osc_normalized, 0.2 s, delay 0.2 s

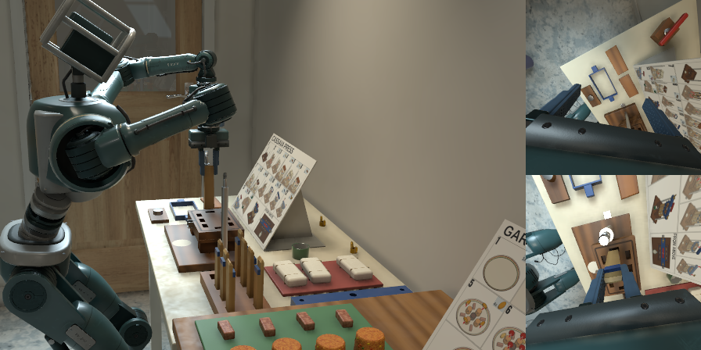R 384 58 216, 1 -1 -100, 100 -1 1, 27. L 440 383 305, 0 0 -100, 77 -63 0, 110. Base. Camera 39 -1617 658, 28 92 -26, 96 -28 3

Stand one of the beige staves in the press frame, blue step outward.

[0.004, -0.001, 0.004, 0.000, 0.000, 0.000, 0.68, 0.000, 0.000, 0.000, 0.000, 0.000, 0.000, -1.00, 0.000, 0.000, 0.000]
